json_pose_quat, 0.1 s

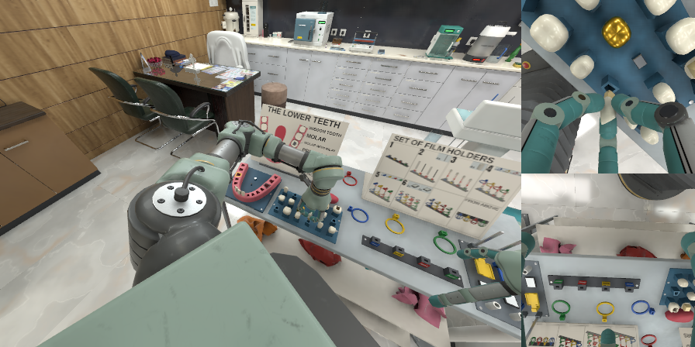R 436 -120 255, 0 0 -100, 0 100 0, 142, tips 0 -82 147, 71 41 147, -71 41 147. L 422 237 70, 0 0 -100, 96 28 0, 10, tips 0 12 146, 11 -6 147, -12 -7 146. Base. Head 54 46. Camera 74 66 646, 40 57 -72, 81 -58 0
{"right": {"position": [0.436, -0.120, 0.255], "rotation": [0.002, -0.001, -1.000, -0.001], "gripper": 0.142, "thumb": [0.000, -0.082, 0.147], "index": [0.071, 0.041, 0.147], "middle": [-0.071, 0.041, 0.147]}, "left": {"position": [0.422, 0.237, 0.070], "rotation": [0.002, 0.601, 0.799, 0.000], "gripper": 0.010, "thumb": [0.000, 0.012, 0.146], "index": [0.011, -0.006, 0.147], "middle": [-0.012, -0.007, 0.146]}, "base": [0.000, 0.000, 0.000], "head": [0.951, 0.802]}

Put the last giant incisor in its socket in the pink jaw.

{"right": {"position": [0.436, -0.121, 0.255]}, "left": {"position": [0.394, 0.286, 0.105], "rotation": [0.001, 0.682, 0.732, -0.001], "gripper": 0.000, "thumb": [0.000, 0.006, 0.143], "index": [0.001, -0.001, 0.142], "middle": [-0.003, -0.002, 0.141]}, "head": [0.950, 0.802]}
